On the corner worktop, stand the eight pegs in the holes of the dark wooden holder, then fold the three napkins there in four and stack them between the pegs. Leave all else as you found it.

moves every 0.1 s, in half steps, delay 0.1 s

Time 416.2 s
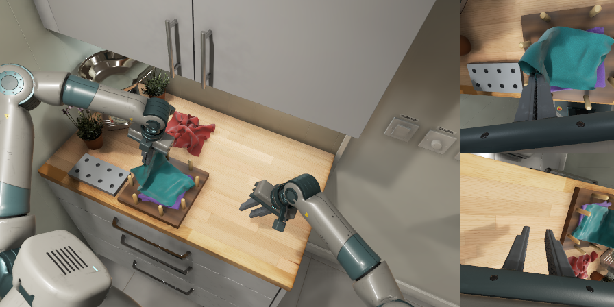C553 R523741377458588524418452533028e590690286 L441740419476597511591526468002e373654409

R520496486 L530532486503500506500e558506503
L530532486503500506500
R501498496 L530532486503500506500
L530532488503500506500
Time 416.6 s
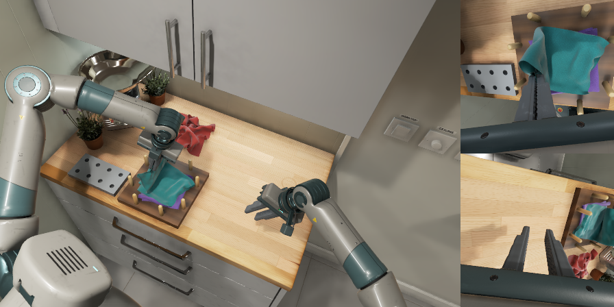C553 R527741375457587525420450533028e591692281 L446745417473596512590529468002e382655409

L528532488503500506500
L530532486503500506500
L530534486503500506500
L530532486503500506500
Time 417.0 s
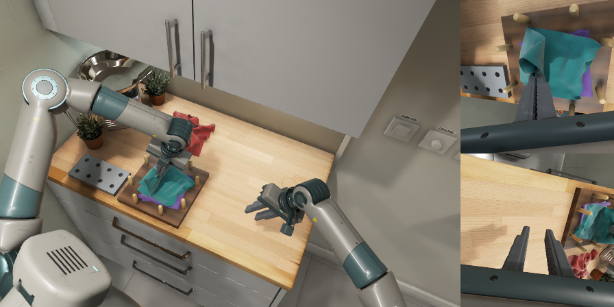C553 R527741375457587525420450533028e591692281 L451751415470594513589533469002e390657410

L530532486503500506500
L528532486503500506500
L530534486503500506500
L530532486503500506500
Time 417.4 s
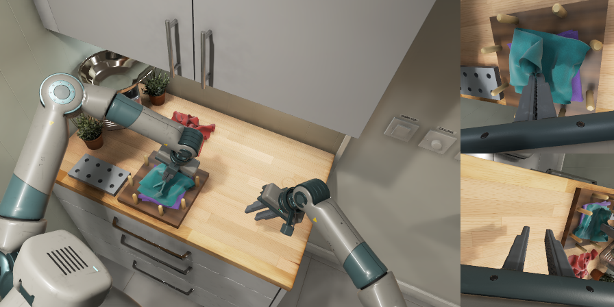C553 R527741375457587525420450533028e591692281 L456756413466593515588537469002e399659409

L528530486503500506500
L526528487503500506500
L517520493
hold
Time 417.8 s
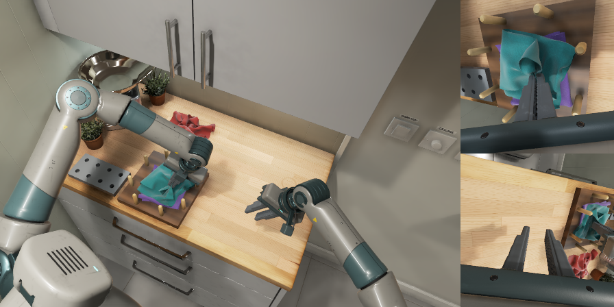C553 R527741375457587525420450533028e591692281 L461761411463592516587540470002e408662409

hold
hold
L498498498
hold
hold
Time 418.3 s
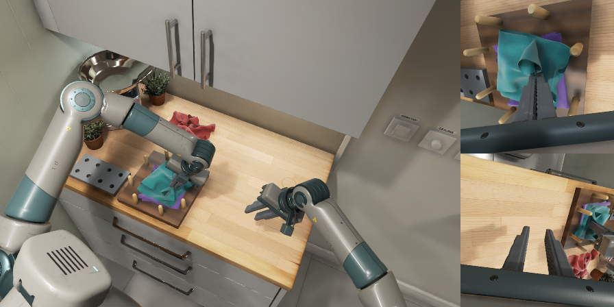C553 R527741375457587525420450533028e591692281 L462762411463591516586541470002e410664409

hold
R496498499 L498498498
hold
hold
L498498498500500500510
R496498499
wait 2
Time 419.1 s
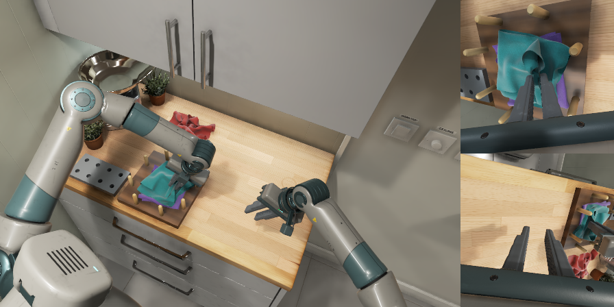C553 R527741375457587525420450533028e591692282 L462762411463591516586541470012e410664408

hold
hold
hold
hold
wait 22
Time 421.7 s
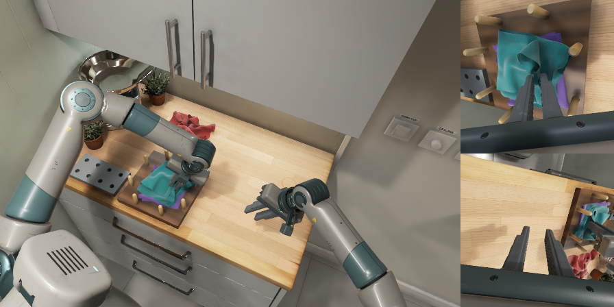C553 R526741375457587525420450533028e591692282 L462762411463591516586541470012e410664408

hold
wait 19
L498498498500500500514
hold
hold
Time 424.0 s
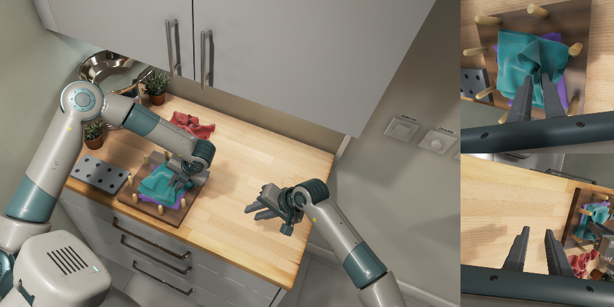C553 R526741375457587525420450533028e591692282 L462762411463591516586541470027e410664408

hold
L502500498499500496500
L514504497495500487500
L524506495489500478500
L531506494488500472500
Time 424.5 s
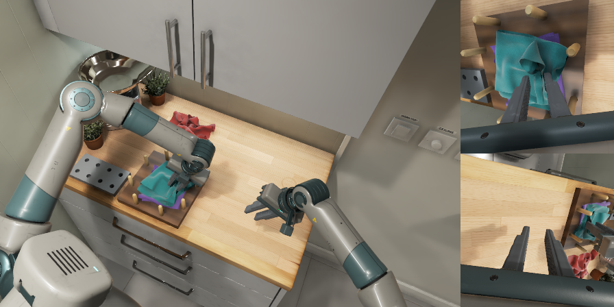C553 R527741375457587525420450533028e591692282 L463762411466593515588537470026e410664409

L533504493488500472500
L535504491489500478500
L535502489492500481497
L535504489493500483500
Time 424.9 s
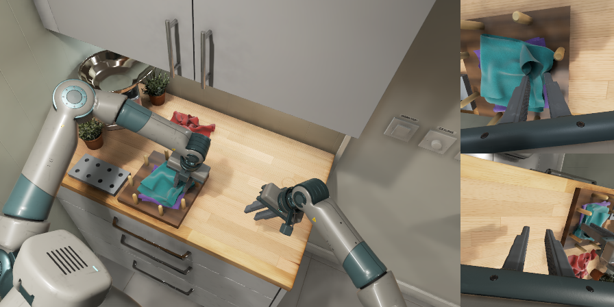C553 R526740375457587525420450533028e591692282 L469763410479597509592523468026e404666412

L535502489493500483500e497508505
L533502490493500483500e497508505
L531494490495500485500e499508504
L526484489496500489500e498506502
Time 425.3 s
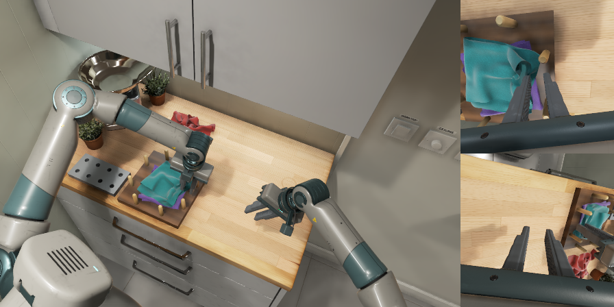C553 R527741375457587525420450533028e591692282 L475764408487599505593514467023e403667413

L520470490496500493500
L514456489
L506446491
L500442490
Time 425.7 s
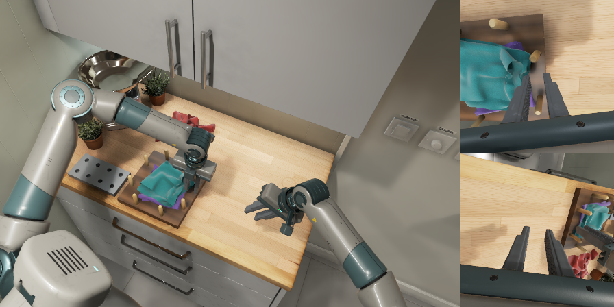C553 R526741375457587525420450533028e591692282 L478759407491600504594509467023e403667412

L490440492500500498500
L480438494499500496500
L469438496499500494503
L458442496496500493500
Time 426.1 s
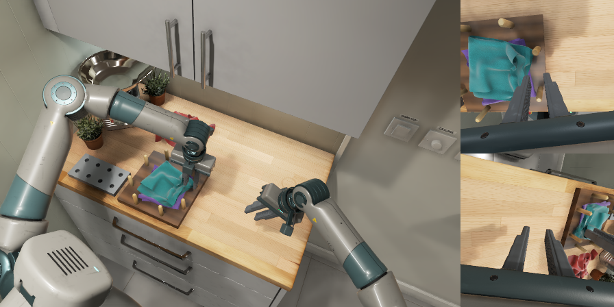C553 R527741375457587525420450533028e591692282 L477750406493600503594508467023e400662411

L453442497496500493500
L450444496496500493500
L451444497496500493500
L455448497496500493500
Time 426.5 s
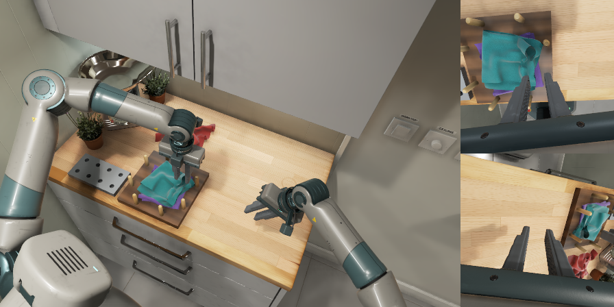C553 R526741375457587525420450533028e591692282 L470741405497600502594504467026e390659411

L463458497
L475474499
hold
hold
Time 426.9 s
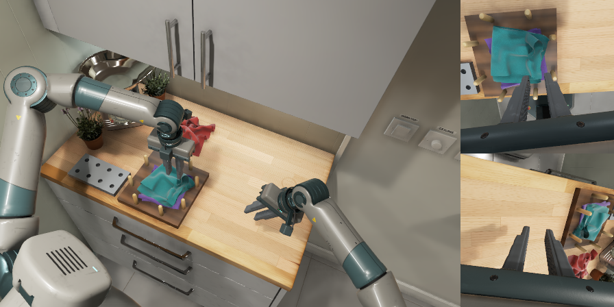C553 R526740375457587525420450533028e591692282 L465735405500600501594500467026e381656410

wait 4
L496498499
hold
hold
L489514508502500498496
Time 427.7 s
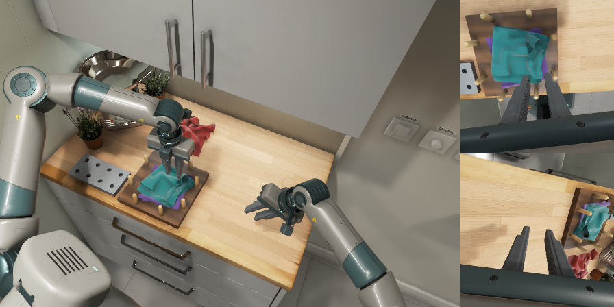C553 R526741375457587525420450533028e591692282 L465735405499600500594501467026e381656410

L483532520502502498488e488516511
L476554533504502497500
L473564540506500497493
L472570544507500496500
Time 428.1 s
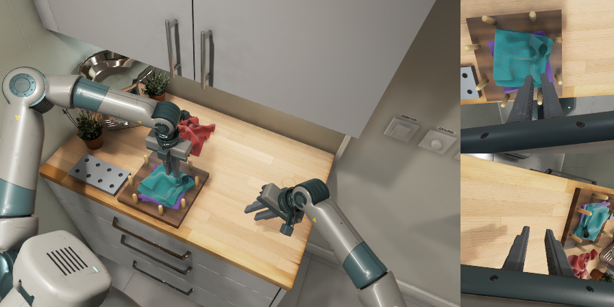C553 R526740375457587525420450533028e591692282 L463740409500600501594500466005e379658411

L472572544507500496495
L475572540
L480570534506500497500
L489566525
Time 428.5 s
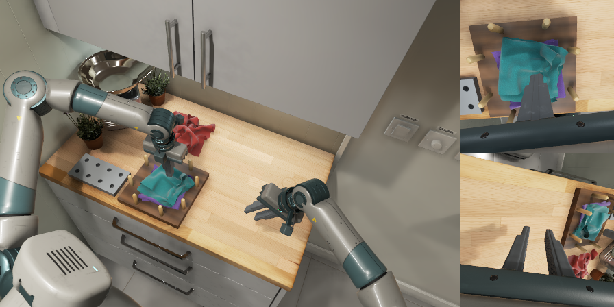C553 R526741375457587525420450533028e591692282 L459752416502600505594500466000e375664415

L497560515
L507554507
L515544505
L524530506
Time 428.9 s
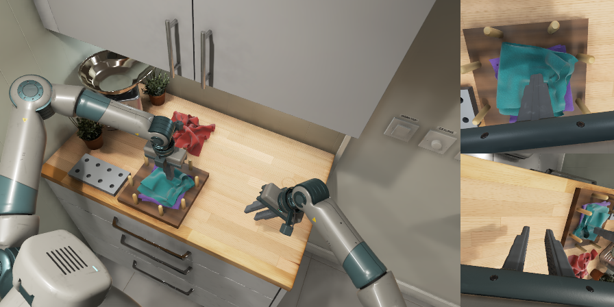C553 R526741375457587525420450533028e591692281 L459762418503600506594499466000e375670417

L528516509e533510504
L530506508
L532500508
L533498510
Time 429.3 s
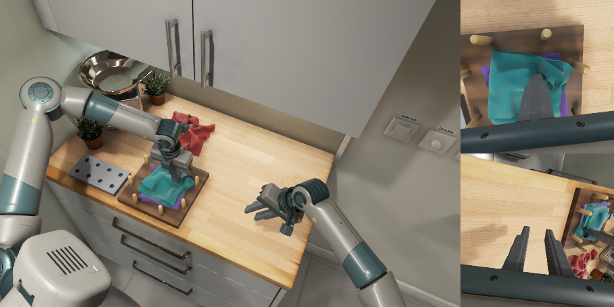C553 R526741375457587525420450533028e591692281 L464765420503600506594499466000e380672418

L533498510
L533500510
L533500510
L530500508
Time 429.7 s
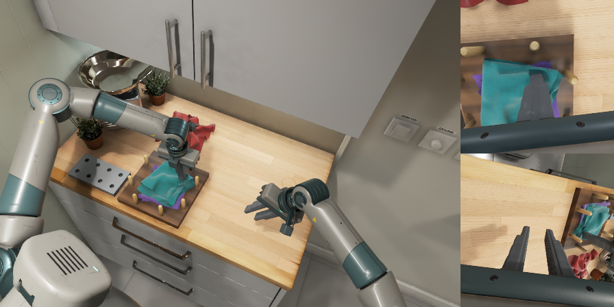C553 R526741375457587525420450533028e591692282 L469765421503600506594500466000e385673418

L528502509
L522506506
L515510503
L508514500
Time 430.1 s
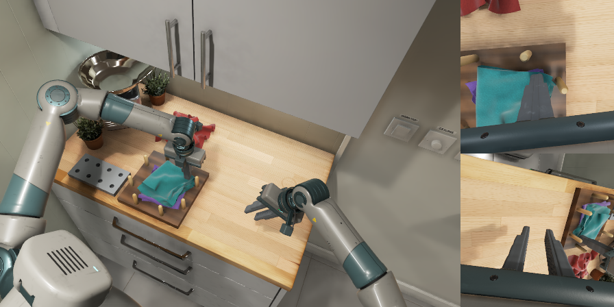C553 R526741375457587525420450533028e591692282 L474766423503600506594500466000e390674418

L504512501
L500494500
L496474499
L491456498
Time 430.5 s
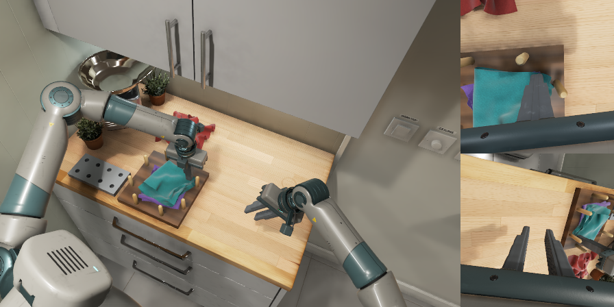C553 R526741375457587525420450533028e591692282 L475767423503600506594499466000e391675418

L489448496
L487446494
L484446491
L479442486498500500500
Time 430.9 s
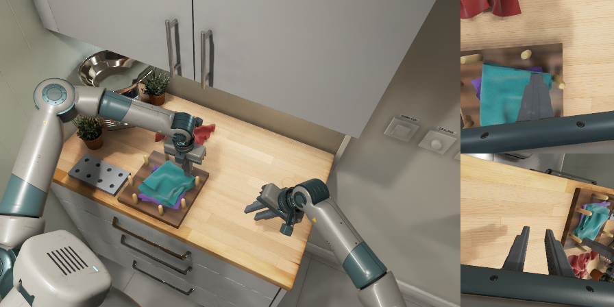C553 R526741375457587525420450533028e591692282 L473759423503600506594499466000e389672417

L473442477496500501500e475468489
L464440470494500501500
L461442465494500503500
L458442461493500504500
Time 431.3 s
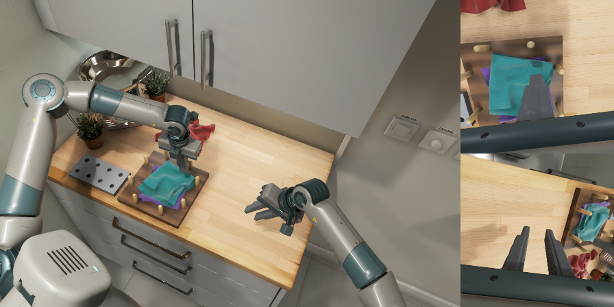C553 R526741375457587525420450533028e591692282 L470750419503600504594499466000e385666415

L458444461493502504500
L462448465
L468456470494500503500
L477470478
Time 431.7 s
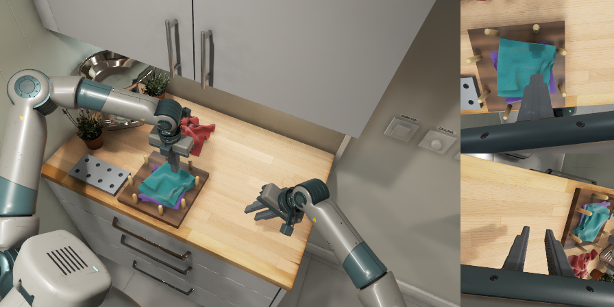C553 R526741375457587525420450533028e591692282 L464742414501600501594499465000e379662413

hold
R498498500
hold
hold
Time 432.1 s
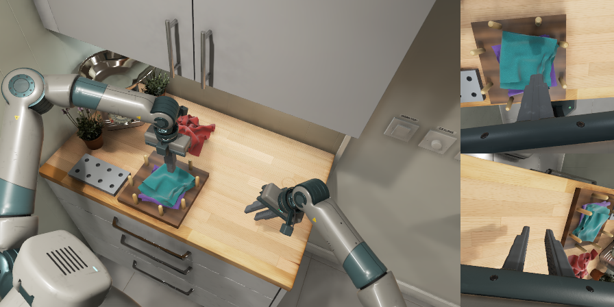C553 R527741375457587525420450533028e591692282 L462739412500600500594500466000e377660412

L496498499
R497500507498504500500 L491496494500506500510
R498508519496512499500 L478494482500516500507
R498516539491522498500 L466492470500528500500
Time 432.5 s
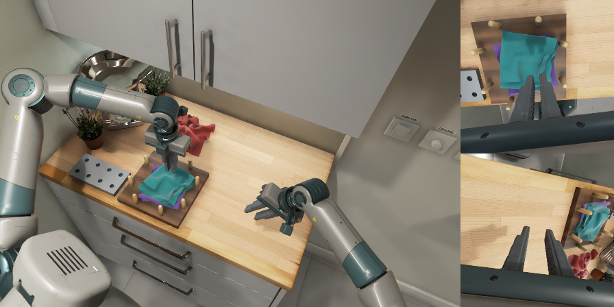C553 R527741376457587525420450534028e591692282 L461739411500600500594500465010e377660412

R497524556487532496500 L453492458500538500507
R497528568483538495500e480474575 L446490452500544500513
R498532574480542494500 L443490448500548500500
R499532576480544494500 L447492449500548500504e456502496
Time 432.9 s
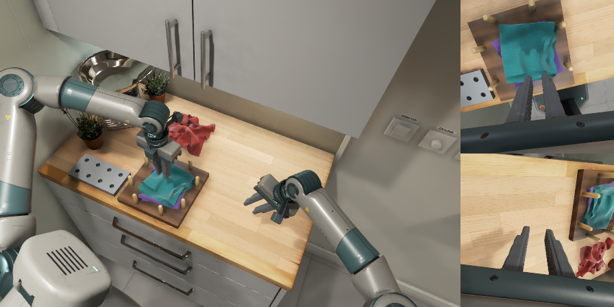C553 R527745384462589525427455550028e590690289 L455738405500600500585500447017e371660412

R499532578480544494500 L456496454500548500500e465504499
R499532578482544493500 L466498464498548500500e476508503
R499530576482544493500 L476500472498548500500
R496532574482544493500 L482500479498548500500
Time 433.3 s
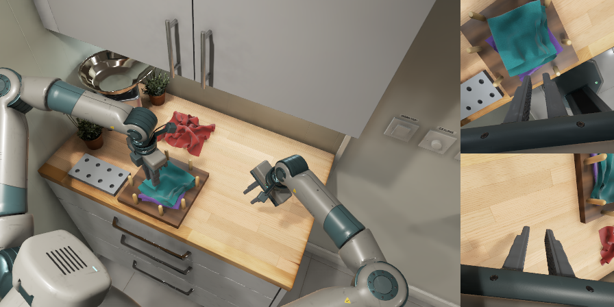C553 R527750397471593523440464571028e585685303 L448737399500600500568500426021e365660412

R492530573482544493500 L486500482500548500500
R490528571482544493500 L488500482500548500504
R485526570482544493500 L489502484500548500500
R481524571482546493500 L489502484500550500500
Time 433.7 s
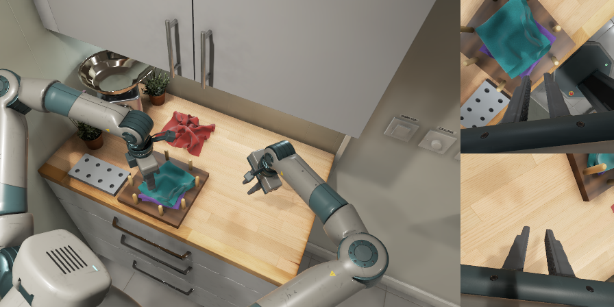C553 R526755409479596519458474587028e578683317 L446737396501600500546500411025e363662413

R475522570485546495500 L489502484500550500500
R469520571487546494500e428486590 L489502484500548500503
R465518570489546494500e424488588 L489502484500548500500e497514505
R461516569490546492500 L488504482500548500500e499512504
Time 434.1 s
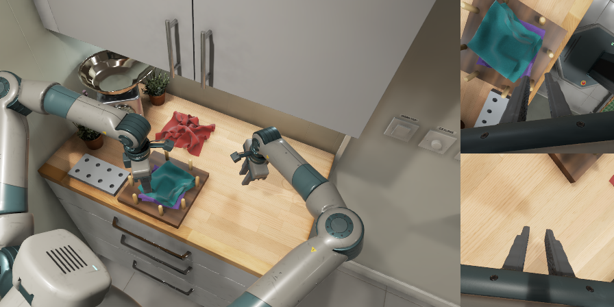C553 R522759420485598514481483597028e569681332 L445738394501600500521500402028e362665414

R456512568490546492500 L488502482500548500500
R452510567490546492500 L491502483500546500500
R448510567490546492500 L491502485500540500500
R446510566491548494500 L494502489500530500503
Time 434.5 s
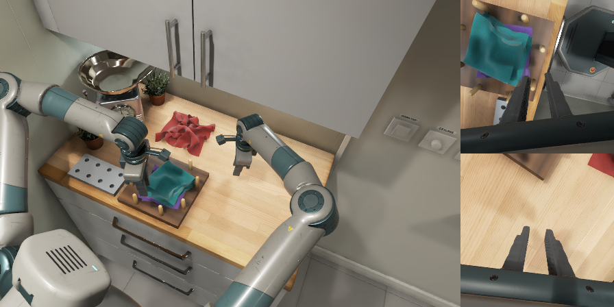C553 R516761431492599510505490599028e556679345 L443739391501600500495500400028e361666415

R441510565491548494500
R441508561491546494500
R440508557490546492500
R435506554493538493500
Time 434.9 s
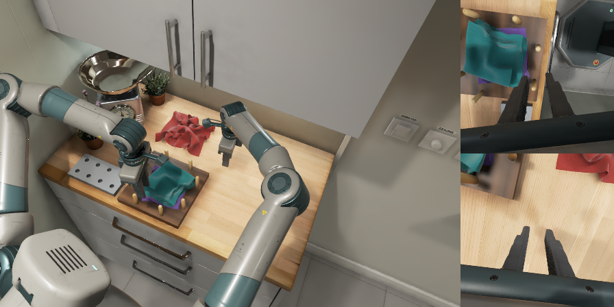C553 R507763442498600505530496595028e540681357 L442739391501600500485500401031e361668415

R430506548
R425504545500512498500
R420502540 L501498496
R419504536
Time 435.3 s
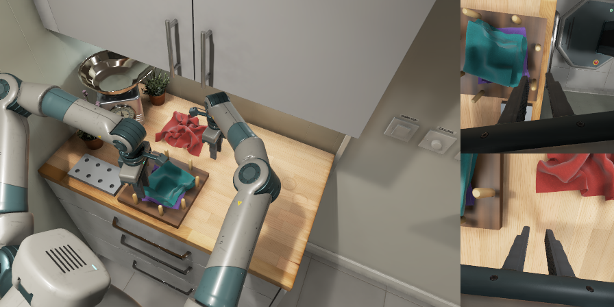C553 R496764450501600502543498590028e524685367 L442739391501600500485500401031e361668415

R417502533
R420502530
R430502526
R449502518
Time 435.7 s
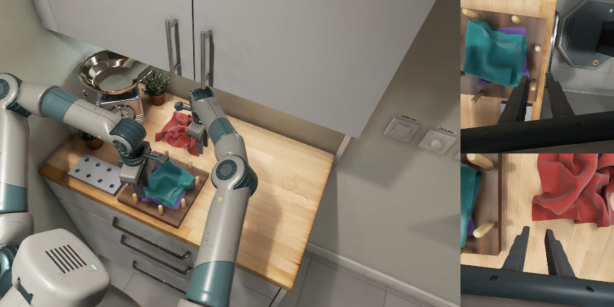C553 R483765456501600502543498590028e510689372 L442739391501600500485500401031e361668415

R469500510
R488498502
hold
hold
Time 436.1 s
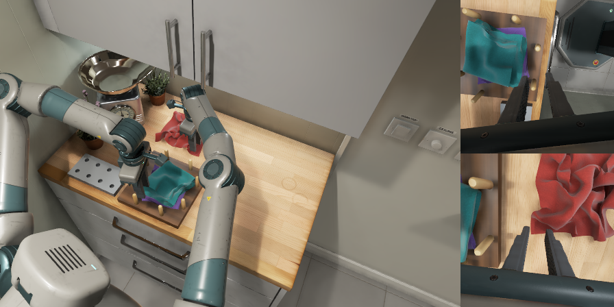C553 R477766458501600502543497590028e502692374 L442739391501600500485500401031e361668415

hold
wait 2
R503498493 L503498495
L505498495
R505498493
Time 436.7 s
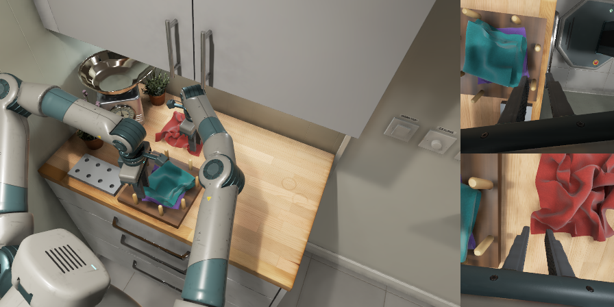C553 R477766458501600503543497590028e502692374 L442739390501600500485500401031e361668415

hold
hold
hold
R501516496
R503532495
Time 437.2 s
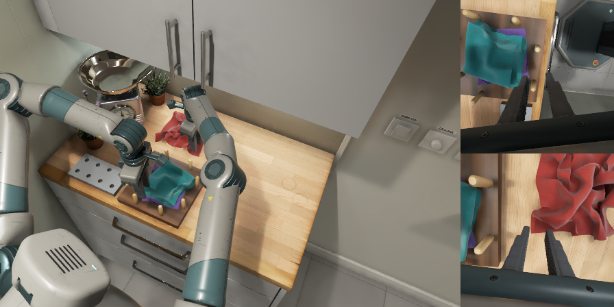C553 R478766458501600503543497590028e502692374 L443739390501600500485500401031e362668415

R505544495
R505542495
R503532495500500500500
R501524496
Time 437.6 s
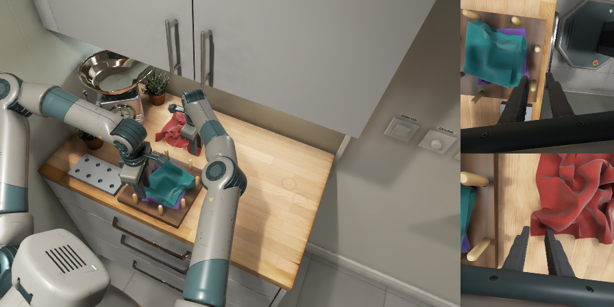C553 R478771458501600503543497590028e503695374 L443739390501600500485500401031e362668415

R501518496
R501516496
hold
hold
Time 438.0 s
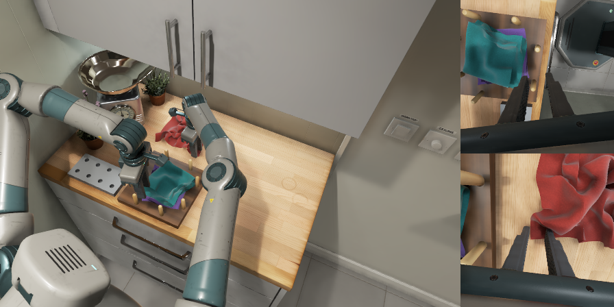C553 R478775458501600502543498590028e504697375 L443739390501600500485500401031e362668415

hold
R502500498500500500493
hold
hold
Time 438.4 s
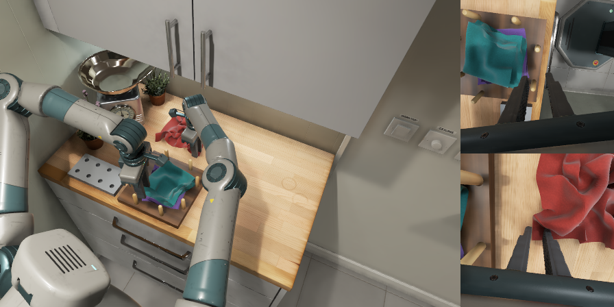C553 R479776458501600502543498590021e504697375 L443739390501600500485500401031e362668415

hold
hold
R499500496500500500494
hold
hold
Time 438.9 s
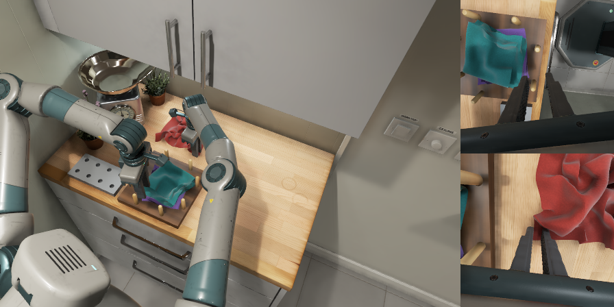C553 R479776458501600502543498590015e503698375 L443739390501600500485500401031e362668415

hold
R501500496502500500494
hold
hold
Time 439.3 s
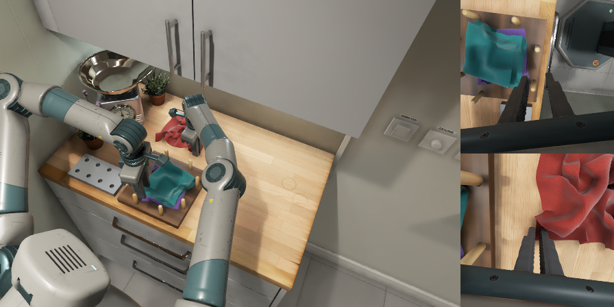C553 R478776458501600502543498590009e503698375 L443739390501600500485500401031e362668415

hold
hold
R501500496500500500495
hold
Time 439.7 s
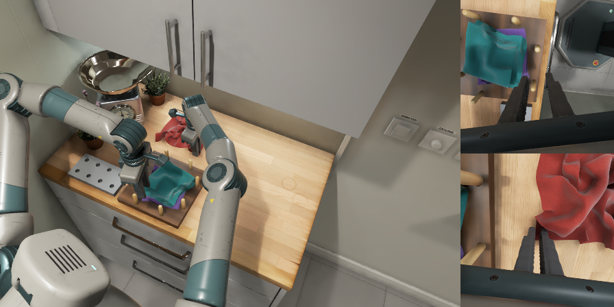C553 R478776458501600503543497590000e504697375 L443739390501600500485500401031e362668415

hold
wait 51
R504488497496500501507
R504478497494500501516
R504472499
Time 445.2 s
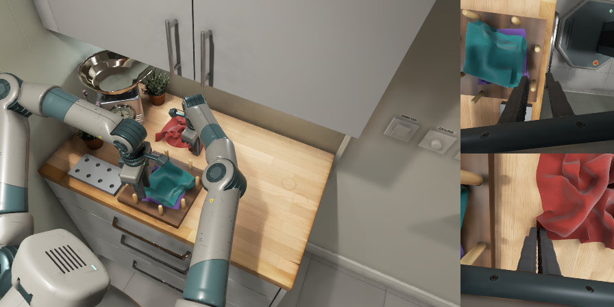C553 R479775458501600502543498590016e503698375 L443739390501600500485500401031e362668415

R506470501496500503515
R509472502
R509476502
R506484501
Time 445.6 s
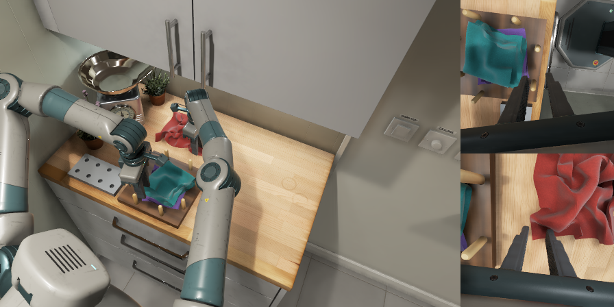C553 R480771459500600500543500590031e500698375 L443739390501600500485500401031e362668415

hold
hold
hold
hold
R503506493500488498500
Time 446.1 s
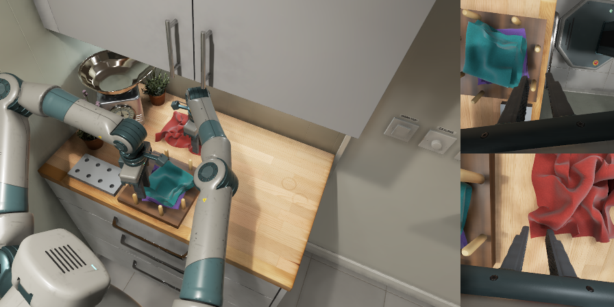C553 R480770459499600499543501590031e498698376 L443739390501600500485500401031e362668415

R506514491500476498500
R506518491500468498500
R508518490500470500500
R506518491500478500500
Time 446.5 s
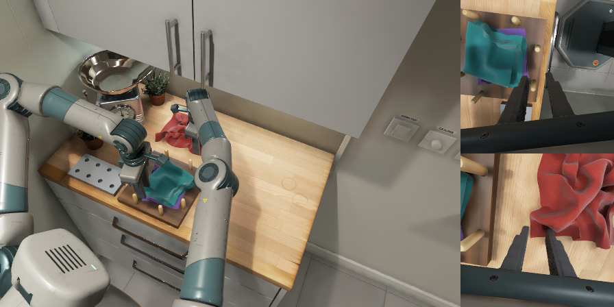C553 R481772459500600499533501595031e498699376 L443739390501600500485500401031e362668415

R505518493
R501516494
R501516494
hold
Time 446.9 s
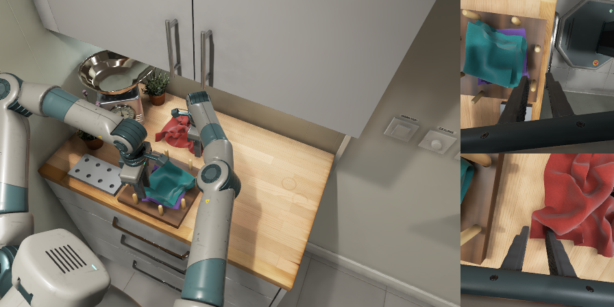C553 R481775459500600499526501597031e500700376 L443739390501600500485500401031e362668415

hold
R501502496
R501502496500500500494
hold
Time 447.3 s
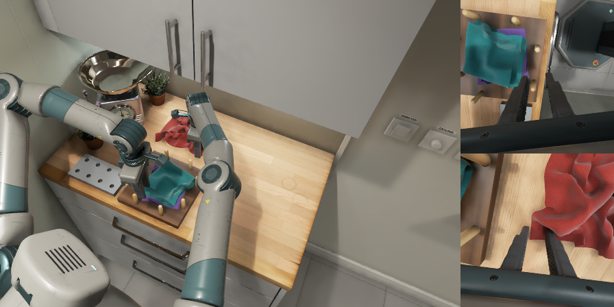C553 R481776459501600499525501597031e500701376 L443739390501600500485500401031e362668415

hold
hold
R501502494500500500492
hold
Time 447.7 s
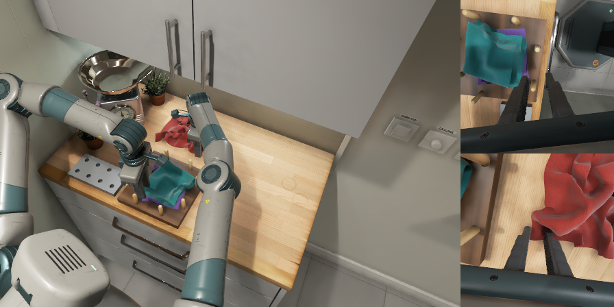C553 R481776459501600499525500597017e500701376 L443739390501600500485500401031e362668415

R501502494500500500492
hold
hold
R501502494498500502495
